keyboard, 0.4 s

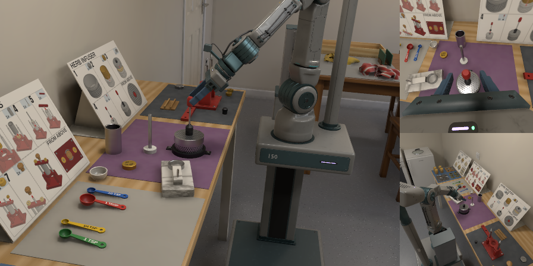R 0 458 1377, -69 72 0, -1 0 100, 63. Base. Camera 651, 2 39 92, 100 -4 0

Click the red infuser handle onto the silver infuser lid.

> d46 r60 w1 z23
